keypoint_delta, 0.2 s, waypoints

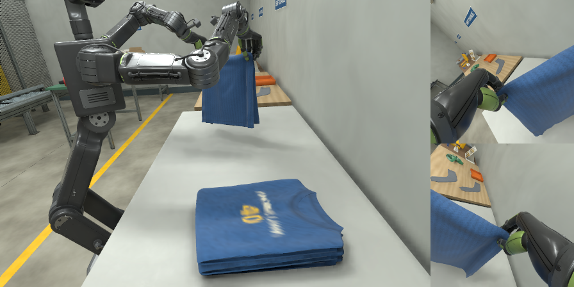R 130 116 1097, 7 97 24, 59 -23 77, 3, tips 15 42 122, 21 61 126, 4 59 126, -13 52 122, -27 53 109. L -56 120 1236, 21 97 13, -55 23 -80, 1, tips 17 -43 122, 20 -61 126, 5 -58 125, -12 -53 121, -28 -55 109. Base. Camera 503, -3 41 91, 100 8 0

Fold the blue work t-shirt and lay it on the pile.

R493494498508498507505499498t504527487i498479492m500488494r500499500l500500500 L504493513507499504504501495t502475487i500520492m500509496r500500500l500500500 B500500500
